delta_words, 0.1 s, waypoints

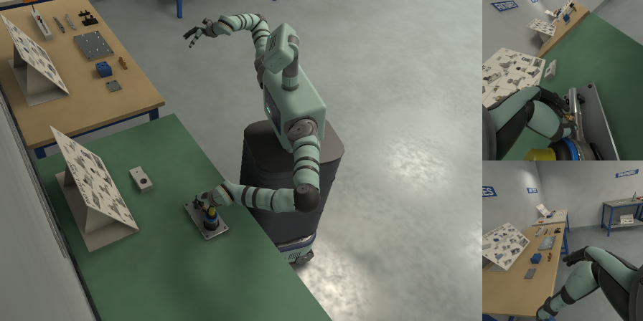R -157 1087 1697, -72 62 -32, -31 13 94, 81, tips 13 -10 103, 18 89 104, 3 90 105. L -40 1357 971, -1 100 -1, 88 0 -48, 21, tips 15 -23 104, 20 -57 105, 5 -56 105. Base. Camera 2235, 6 74 67, 100 -8 0

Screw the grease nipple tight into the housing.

R right 0 L right 1 away 1 tipaway 0 open 4t497502500i500500500m501499500 B500500500
